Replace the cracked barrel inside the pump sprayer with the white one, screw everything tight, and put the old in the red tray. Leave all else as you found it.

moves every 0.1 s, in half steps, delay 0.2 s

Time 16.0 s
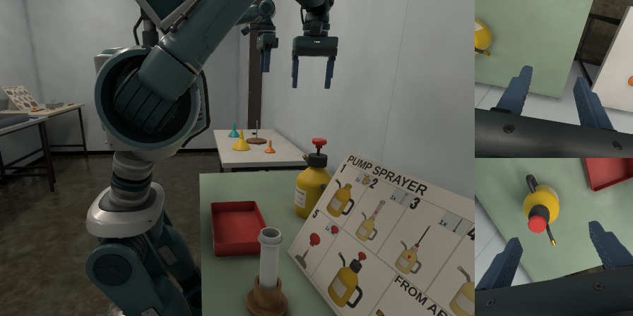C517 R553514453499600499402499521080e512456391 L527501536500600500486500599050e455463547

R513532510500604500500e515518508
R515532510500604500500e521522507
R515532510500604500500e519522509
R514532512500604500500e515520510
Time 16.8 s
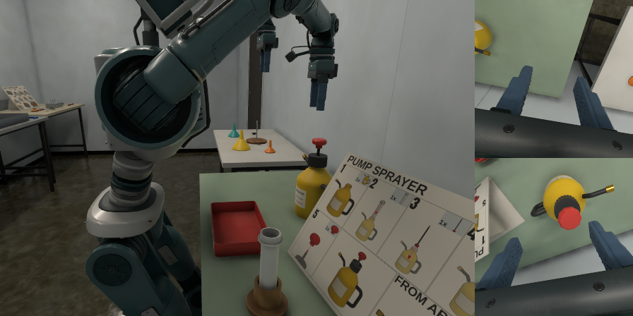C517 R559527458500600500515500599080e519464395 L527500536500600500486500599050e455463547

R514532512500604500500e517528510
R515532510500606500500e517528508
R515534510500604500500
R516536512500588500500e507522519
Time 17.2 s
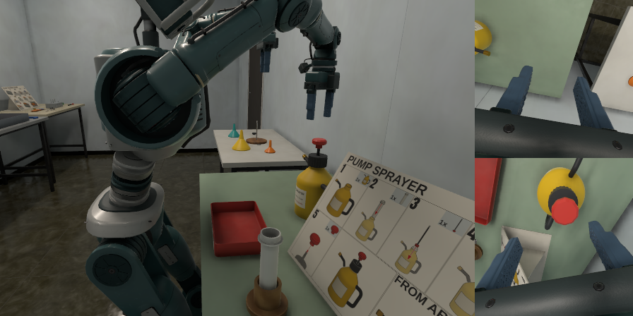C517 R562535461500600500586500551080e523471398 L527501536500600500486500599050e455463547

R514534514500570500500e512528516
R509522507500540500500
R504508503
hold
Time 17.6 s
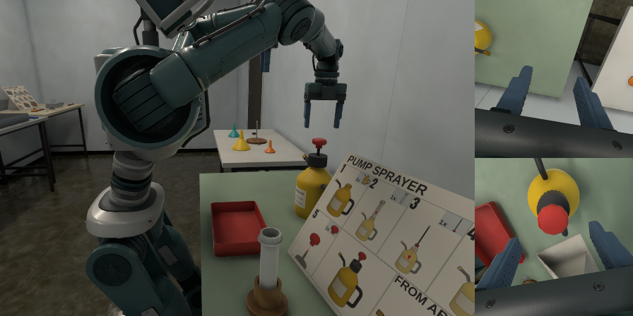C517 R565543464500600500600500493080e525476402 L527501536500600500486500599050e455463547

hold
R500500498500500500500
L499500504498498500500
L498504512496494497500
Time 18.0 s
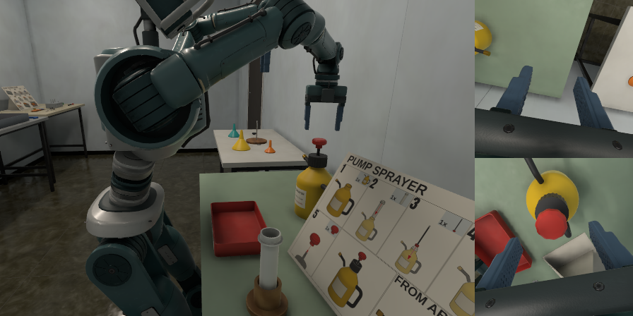C517 R566543464500600500600500490080e525476402 L527501536500600500486500599050e455463547

L497508524493488495500
L495512534489482490500e475518517
L496518544484476488500e467526522
L493526552480470487500e464538529
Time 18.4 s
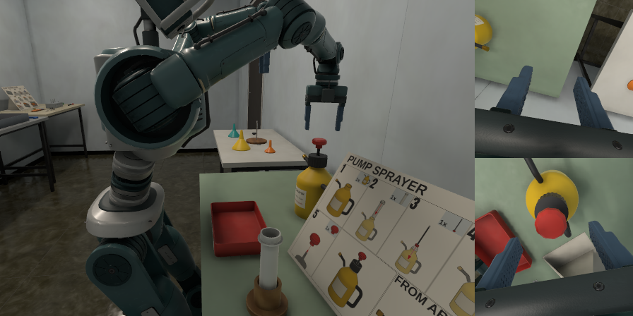C517 R566543464500600500600500490080e525476401 L527502539502600496480504598050e453465549

L494536558476466487500e463548533
L495548562472462486500e461560535
L498560558467460487500e463570535
L503572553463460489500e467580534
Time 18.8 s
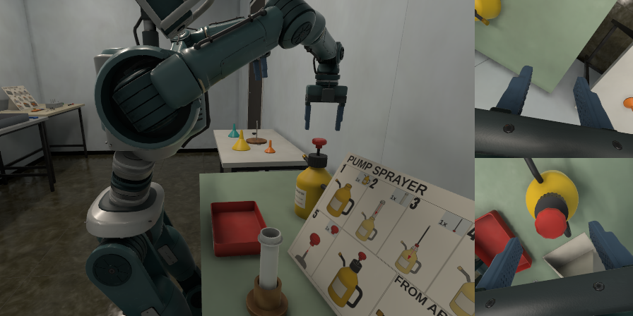C517 R566543464500600500600500490080e525476401 L525510553518596479455527585050e443477557

L512584542459460488500e476590531
L522596527457462490500e486602528
L533604509454464494500e495602522
L546610488452468497500e512604516
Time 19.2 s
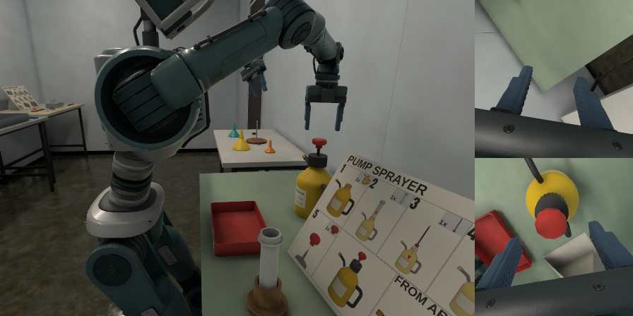C517 R566543464500600500600500490080e525476401 L527525562533586461438551560050e438491563

L560610464452472499500e525610510
L559598442450476511500e538598501
L553580421446478525500e549582495
R500500500 L551560408449484531500e556566490
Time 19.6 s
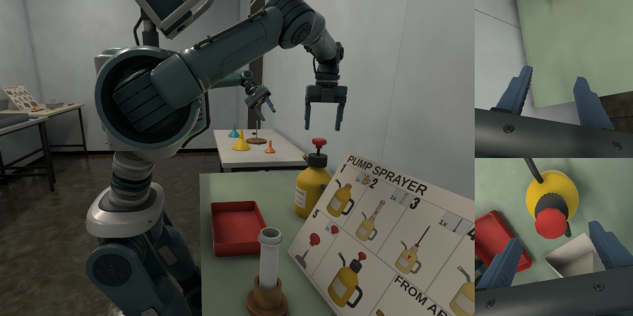C517 R566543464500600500600500490080e525476401 L539552556545565439427566517050e443520566

L549556396453490536500e565562485
L550542390459494537500e569546483
L546532387465498537500e571536480
L541520391473502537500e570524477
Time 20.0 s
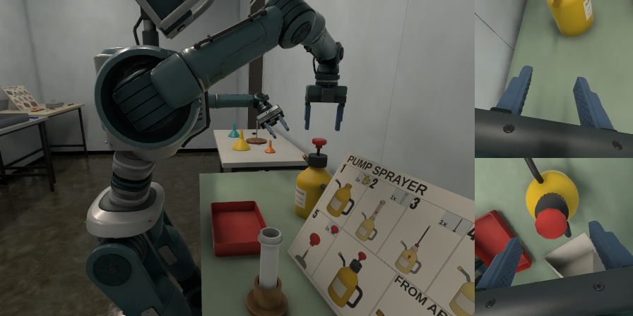C517 R566543464500600500600500490080e525476402 L550564534536551422411545489050e457533563

L535514394479504533500e568514477
L529508405484504530500e562510476
L524504416488506527500e556506475
L518500426493506523500e549500479
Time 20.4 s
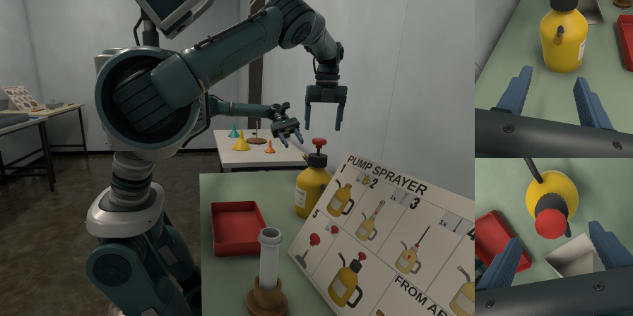C517 R566543464500600500600500490080e525476402 L558567511522543412403518485050e472537558

L512500441497504520500e539496483
L508500455498504514500e530496486
L506500471499502510500
L502500484
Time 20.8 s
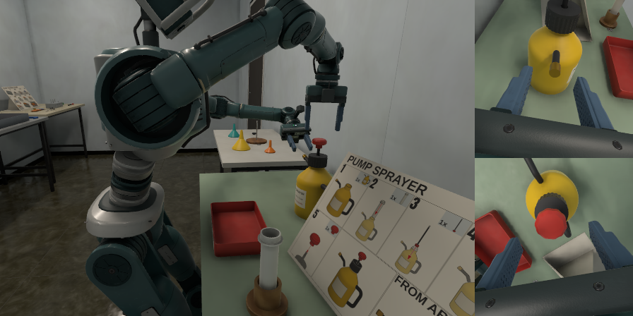C517 R566543464500600500600500490080e525476402 L562567497512542410401502488050e481537554

hold
L500500500
hold
hold
R498520500500500500490 L498510486500500500482
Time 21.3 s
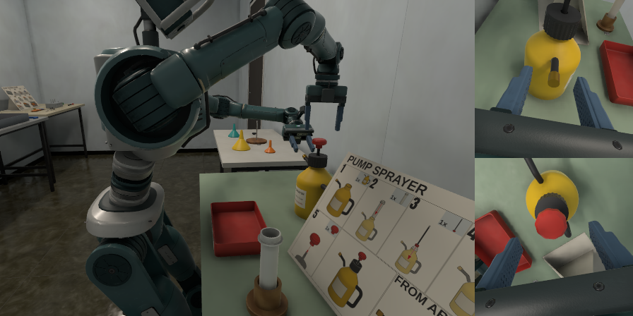C517 R566543464500600500600500490080e525476402 L562567495511542410401500488050e483537553

R496544501 L498520471
R496560501 L501522466
R498568502 L502520468
R500576502 L502518470500498500500
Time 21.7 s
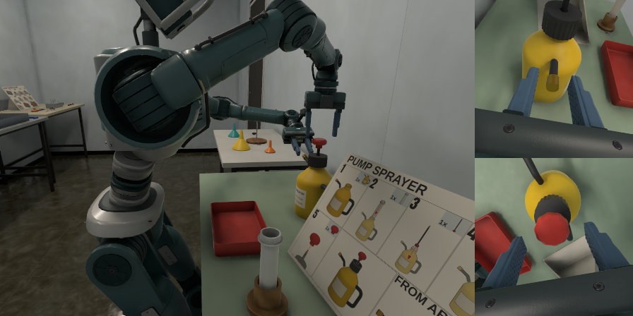C517 R565551464500600500600500490070e526479402 L562571490510542410401500489032e483539552

R500578500 L504516474
R500560500 L502510486
R500540500e512528498 L501504496
R500520500e509518495
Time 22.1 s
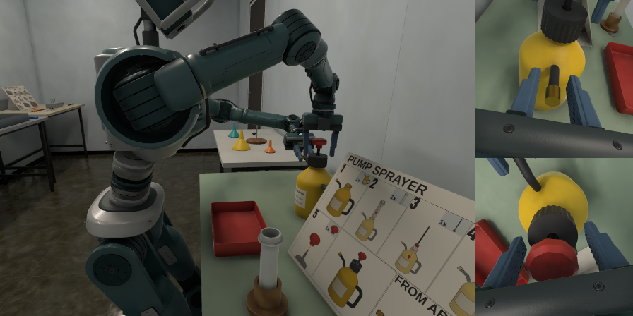C517 R565567464500600500600500490070e529486403 L563574485511542410401500488032e484541550

Re503506496
hold
R500500500500500500476 L500498500500500500475
R500500500
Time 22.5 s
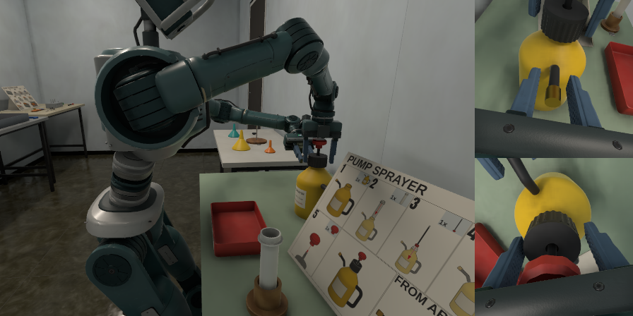C517 R565569464500600500600500491070e530488402 L563574485511542410401500488032e484541550

hold
hold
hold
hold
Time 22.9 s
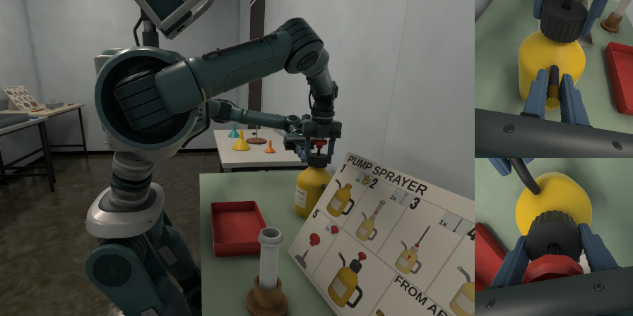C517 R565569464500600500600500491057e530488402 L563574485511542410401500488016e484541550

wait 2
R500500500498484500500
R500500500498464500500
R498500500500430500500
R498500500500400500500
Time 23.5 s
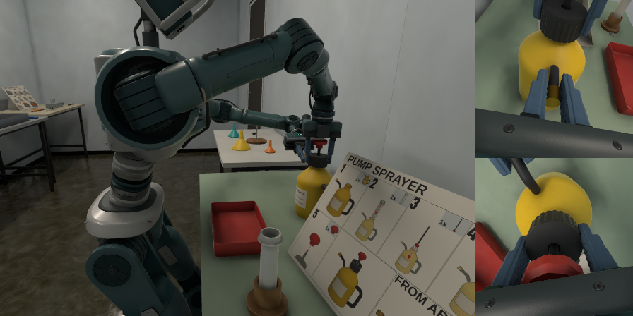C517 R565569464500600500600500497056e530489402 L563574485512542410401500487016e484541551

R498500500500388500500
R500500500498388500500
R500500498498392500500
R500500498500392500500
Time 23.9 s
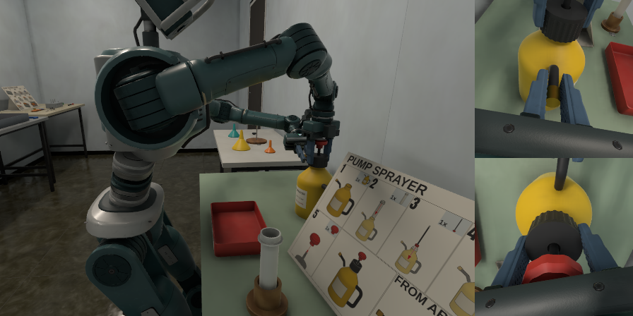C517 R565569464500600500576500565056e533492400 L563574485511542410401500488016e484541550

R500500498500390500500
R500500498498390500500
R500500498498392500500
R500500498500390500500
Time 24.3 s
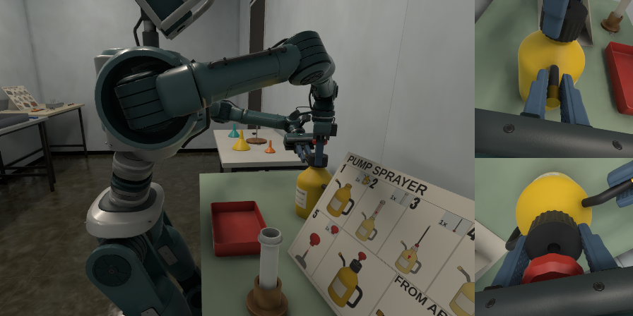C517 R565569464500600500504500600056e534496398 L563574485511542410401500488016e484541550

R500500498500390500500
R500500500498390500500
R500500500500390500500e502506498
R500500498500392500500
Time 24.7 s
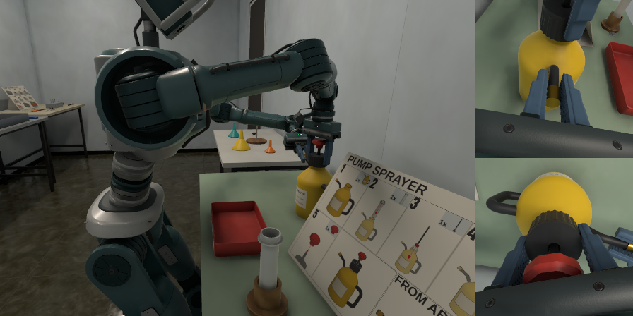C517 R565569464500600500429500570056e535499397 L563574485511542410401500488016e484541550

R500500498500390500500
R500500498500390500500
R500500498500390500500
R500500498500392500500
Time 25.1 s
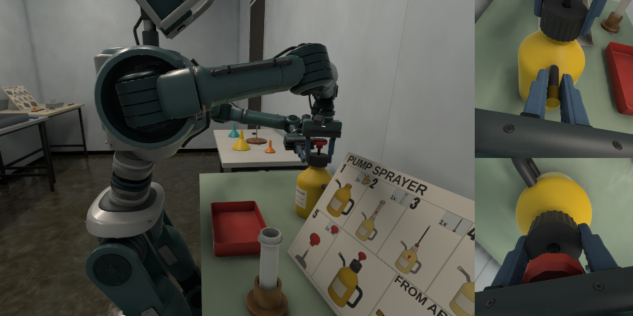C517 R565569464500600500400500495056e536501396 L563574485511542410401500488016e484541550

R500500500500390500500
R500500498500392500500
R500500498500392500500
R500500498500390500500
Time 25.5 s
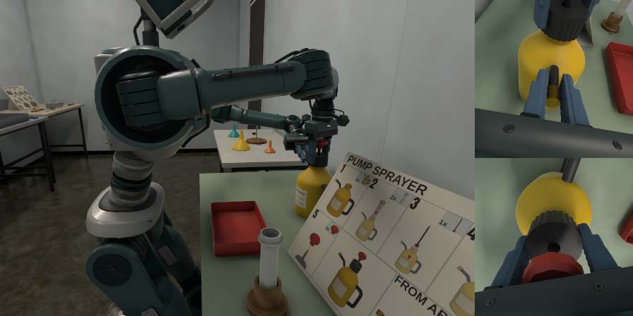C517 R565569464500600500437500422056e536503395 L563574485511542410401500488016e484541550

R500500498498390500500
R500500498498390500500e500502500
R500500498500392502500
R500500498498396500500
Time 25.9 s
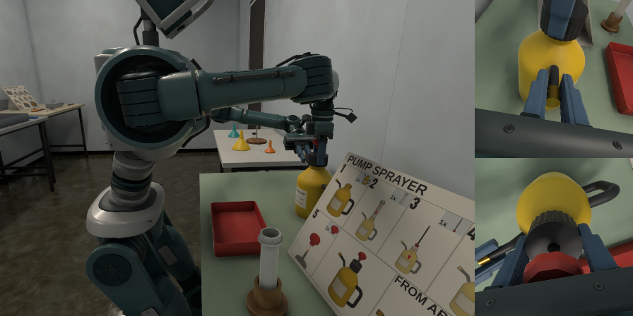C517 R565568464500600500505500400056e537505395 L563574485511542410401500488016e484541550

R500500498498412500500
R500500498498438502500
R500500498498466500500
hold
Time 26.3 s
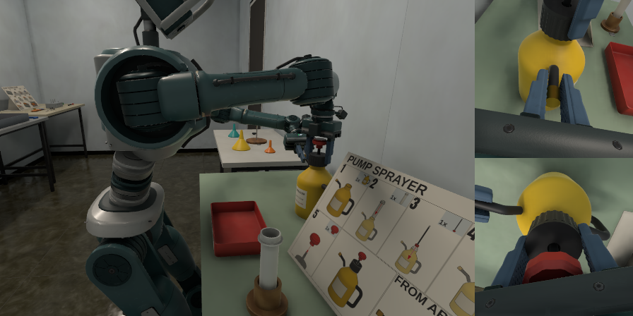C517 R565568464500600500576500434056e537506394 L563574485511542410401500488016e484541550

hold
R500502498498502500511
hold
hold
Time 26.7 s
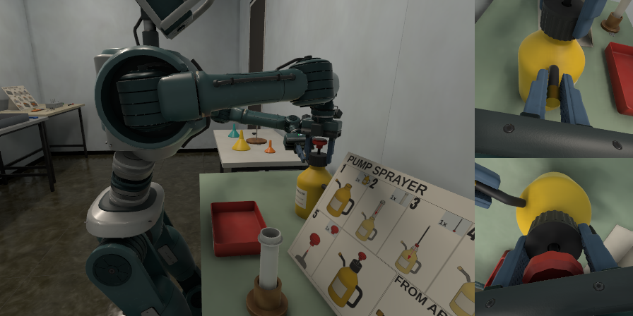C517 R565568464500600500582500442056e537506394 L563574485511542410401500488016e484541550

R500498500500500500500
R500498500500508500500
R500500500500548500500
R500500502500590500500
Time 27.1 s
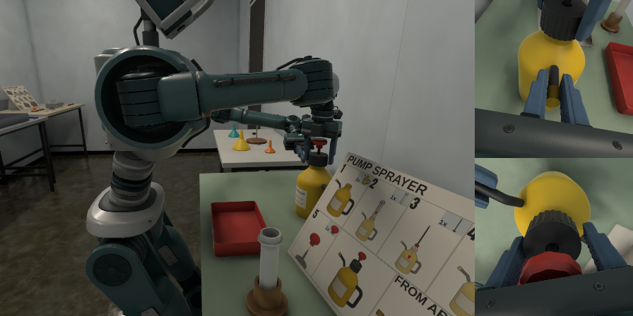C517 R565568464500600499581499442067e537506394 L563574485511542410401500488016e484541550

R500500502500608500500
R500500500500614500500e497486504
R500500500500614498500
R500498500500614498500 L500500500
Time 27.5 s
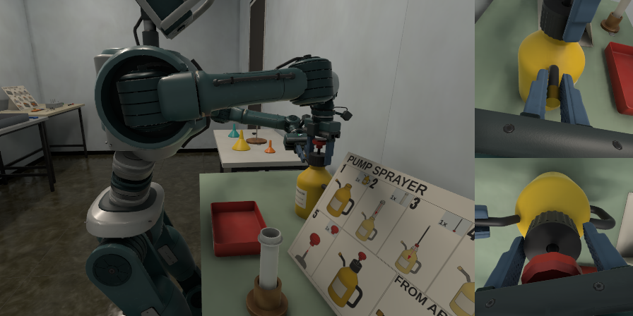C517 R565568464500600499538499407067e537505395 L563574485511542410401500488016e484541550

R498500500502614500500
R500500502502612500500
R500500500500614500500
R500500500500612500500
